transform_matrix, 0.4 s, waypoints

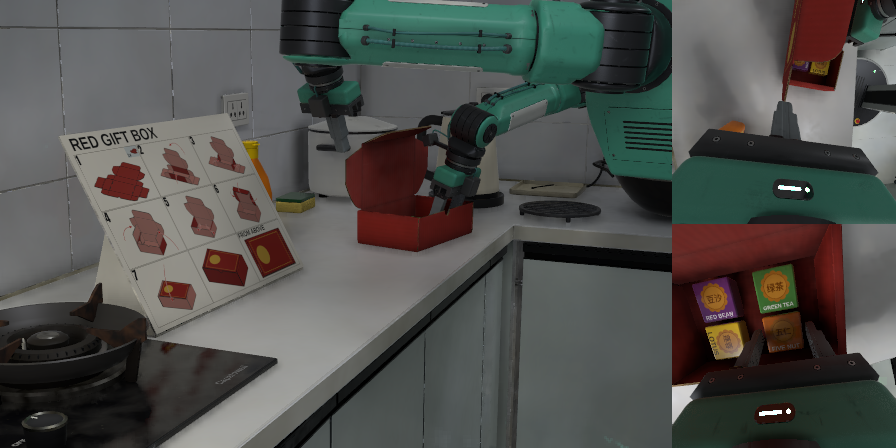R 544 -56 28, 31 3 -95, 8 -100 -1, 62. L 629 156 198, 2 -37 -93, -100 -7 1, 0. Base. Camera -484 1497 400, 63 -75 -20, -77 -64 0
right matrix: 0.948 0.077 0.308 0.544 0.072 -0.997 0.029 -0.056 0.309 -0.006 -0.951 0.028; gripper: 0.062
left matrix: 0.067 -0.998 0.018 0.629 -0.925 -0.069 -0.374 0.156 0.374 0.009 -0.927 0.198; gripper: 0.000
base: 0.000 0.000 0.000

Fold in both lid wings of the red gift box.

right matrix: 0.948 0.077 0.309 0.544 0.071 -0.997 0.030 -0.056 0.310 -0.006 -0.951 0.068
left matrix: 0.081 -0.996 0.022 0.628 -0.923 -0.083 -0.377 0.156 0.377 0.010 -0.926 0.199
